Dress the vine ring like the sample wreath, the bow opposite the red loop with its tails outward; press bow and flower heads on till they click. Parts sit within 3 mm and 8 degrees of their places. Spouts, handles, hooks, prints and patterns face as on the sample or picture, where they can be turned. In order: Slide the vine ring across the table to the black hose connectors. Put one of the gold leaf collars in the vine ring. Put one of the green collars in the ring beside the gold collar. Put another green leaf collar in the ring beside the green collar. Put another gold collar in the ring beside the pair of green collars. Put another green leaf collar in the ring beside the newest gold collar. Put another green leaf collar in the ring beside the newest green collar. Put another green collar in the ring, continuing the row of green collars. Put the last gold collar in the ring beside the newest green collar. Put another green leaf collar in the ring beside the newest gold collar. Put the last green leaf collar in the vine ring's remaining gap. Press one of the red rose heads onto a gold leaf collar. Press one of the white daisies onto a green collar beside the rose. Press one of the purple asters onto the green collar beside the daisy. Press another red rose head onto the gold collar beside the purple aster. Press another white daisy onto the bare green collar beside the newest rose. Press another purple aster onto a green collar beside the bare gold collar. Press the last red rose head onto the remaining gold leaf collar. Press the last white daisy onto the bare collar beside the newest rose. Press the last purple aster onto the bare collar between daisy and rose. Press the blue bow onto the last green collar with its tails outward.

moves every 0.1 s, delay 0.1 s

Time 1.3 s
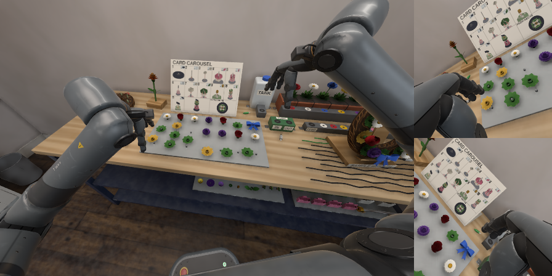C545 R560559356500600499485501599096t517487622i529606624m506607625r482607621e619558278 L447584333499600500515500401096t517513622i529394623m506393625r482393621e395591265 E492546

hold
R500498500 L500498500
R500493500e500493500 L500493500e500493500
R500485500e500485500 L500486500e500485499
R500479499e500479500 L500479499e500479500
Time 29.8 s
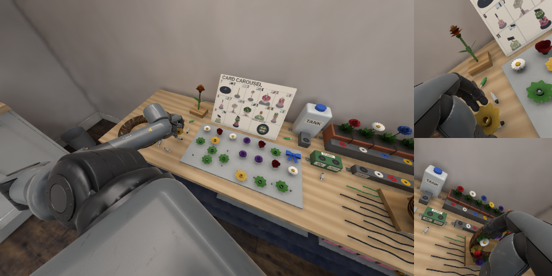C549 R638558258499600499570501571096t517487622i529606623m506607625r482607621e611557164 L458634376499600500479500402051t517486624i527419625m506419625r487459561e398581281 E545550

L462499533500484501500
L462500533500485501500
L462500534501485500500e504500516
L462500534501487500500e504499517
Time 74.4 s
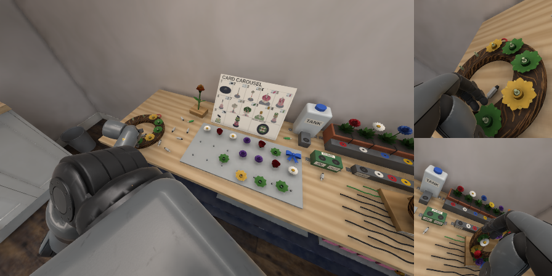C549 R638558258499600499570501571096t517487622i529606623m506607625r482607621e611557164 L400650371498600499534500406056t517491624i527419625m506417624r487459562e416605259 E545550

Lr500501504
hold
Lr500500502
hold
Lr500500501
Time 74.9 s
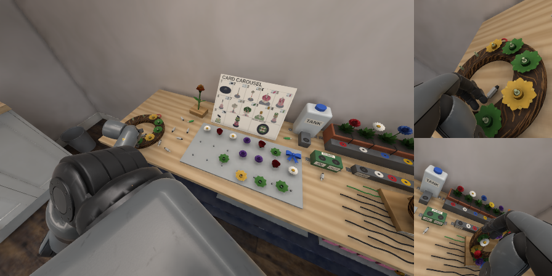C549 R638558258499600499570501571096t517487622i529606623m506607625r482607621e611557164 L400650371498600499534500406059t517491624i527415625m506416624r487460566e416605259 E545550

L500499500
L500494500
L502489499
L511484497500503500500
L521482495500506500500
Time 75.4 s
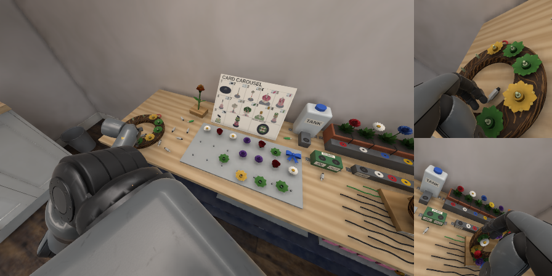C549 R638558258499600499570501571096t517487622i529606623m506607625r482607621e611557164 L402646370498600499533500405059t517491624i527415625m506416624r487460566e415604258 E545550

L534484493500508500500
L544489491500510500500t500502499i500498499m500498500
L549493490500512500500
L550496490500513499500t500501500m500498500
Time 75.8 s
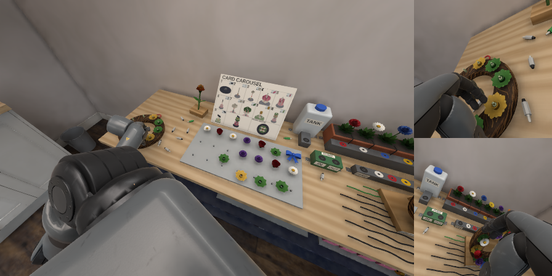C549 R638558258499600499570501571096t517487622i529606623m506607625r482607621e610557164 L420641367497600500518500402062t517493623i527414624m506414624r487460566e416604254 E545550

L549498490500514499500
L549500490500515500500
L550501489500516500500e498498500
L550500489499516499500e497498503
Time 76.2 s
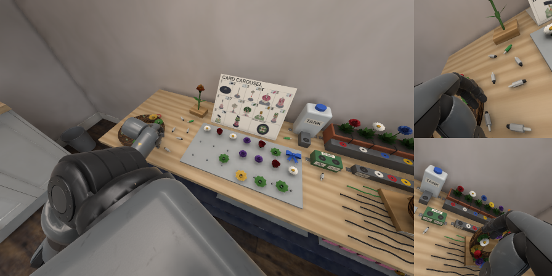C549 R638558258499600499570501571096t517487622i529606623m506607625r482607621e611557164 L442640363497600501496500400063t517493624i527413624m506414624r487460566e417604253 E545550

L549500490499516499500
L550500490500517499500
L550500490500517500500
L550500490500517500500
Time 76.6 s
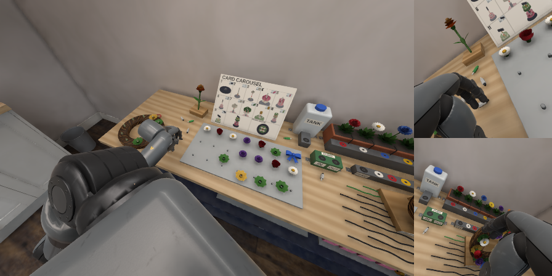C549 R638558258499600499570501571096t517487622i529606623m506607625r482607621e611557164 L463641358498600500472500404063t517493624i527413624m506414624r487460566e417605256 E545550

L550500489500517499500
L550500489500516499500
L550500490499516500500
L550500490499516500500
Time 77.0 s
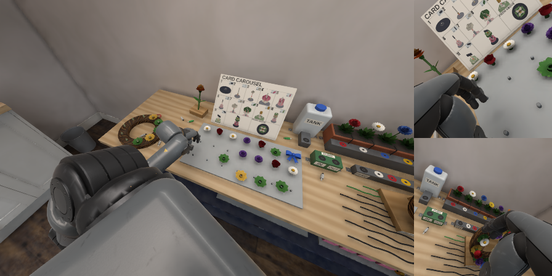C549 R638558258499600499570501571096t517487622i529606623m506607625r482607621e611557164 L483641354498600501452500412063t517493624i527413624m506414624r487460566e417607262 E545550

L550501490500515499500
L549502490500513499500
L549504489500513500500
L546507490500512500500
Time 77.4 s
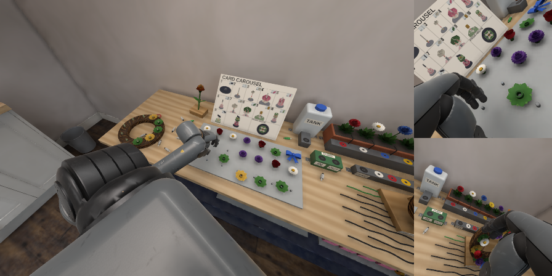C549 R638558258499600499570501571096t517487622i529606623m506607625r482607621e611557164 L507642349498600501432499427063t517493624i527413624m506414624r487460566e424612276 E545550

L539511492500509499500
L530514494500507499500
L518514496500505499500
L508512498500503499500
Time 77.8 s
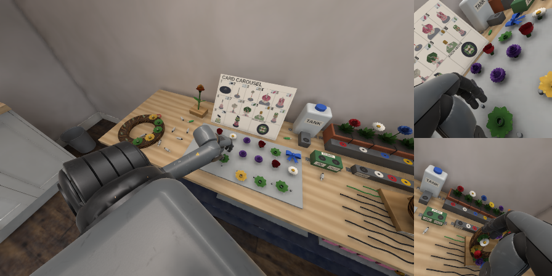C549 R638558258499600499570501571096t517487622i529606623m506607625r482607621e610557164 L520647347498600501424499435063t517493624i527413624m506414624r487460566e429615281 E545550

L502507499
L500502500
hold
hold
L500506500
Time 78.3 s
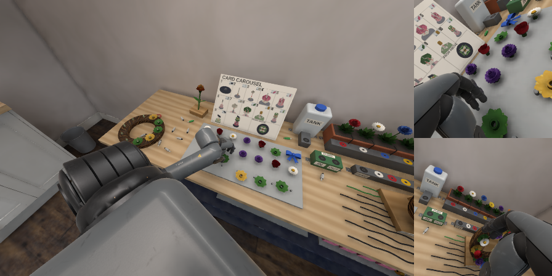C549 R638558258499600499570501571096t517487622i529606623m506607625r482607621e611557164 L521649346499600501423500436063t517493624i527413624m506414624r487460566e430615282 E545550

L501512500
L500514500
L500513500
L500508499
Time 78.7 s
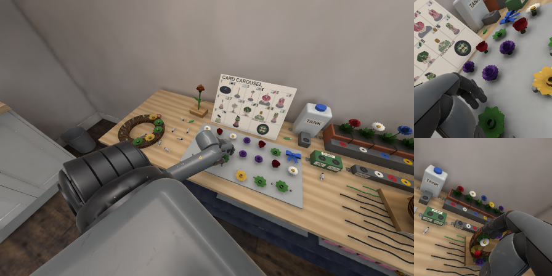C549 R638558258499600499570501571096t517487622i529606623m506607625r482607621e611557164 L522653347499600501423500436063t517493624i527413624m506414624r487460566e431615281 E545550

hold
hold
L500500500t500498500i500504501m500503500
Lt500492500i499507500m500505500
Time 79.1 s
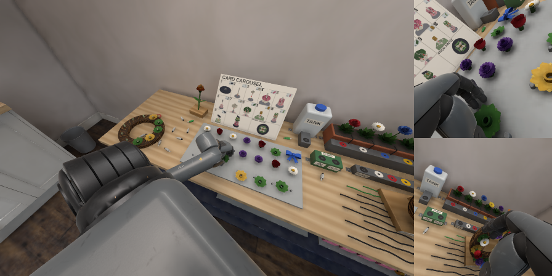C549 R638558258499600499570501571096t517487622i529606623m506607625r482607621e610557164 L522655346499600501423500436063t517493624i527414624m506414624r487460566e431615280 E545550

Lt500496500m500505500
Lt500496500i500505500m500505500
Lt500497500i500504500m500505500
Lt500500499i500500501m500501500
